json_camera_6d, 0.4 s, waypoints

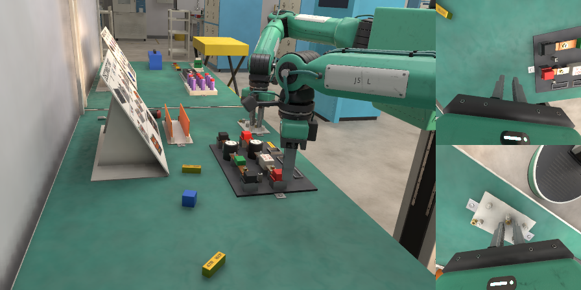R 136 -79 1292, -4 93 38, 82 24 -51, 18. L 144 55 743, -4 93 37, 14 -36 92, 18. Base. Camera 1229, 4 -93 -38
{"right": {"position": [0.136, -0.079, 1.292], "rotation": [0.567, -0.290, 0.771, 0.823, 0.243, -0.514], "gripper": 0.018}, "left": {"position": [0.144, 0.055, 0.743], "rotation": [-0.989, -0.092, 0.118, 0.144, -0.363, 0.920], "gripper": 0.018}, "base": [0.000, 0.000, 0.000]}

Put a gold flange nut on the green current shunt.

{"right": {"position": [0.137, -0.078, 1.292], "rotation": [0.567, -0.290, 0.771, 0.823, 0.242, -0.515], "gripper": 0.000}, "left": {"position": [0.144, 0.056, 0.743], "rotation": [-0.989, -0.092, 0.118, 0.144, -0.364, 0.920], "gripper": 0.018}, "base": [0.000, 0.000, 0.000]}
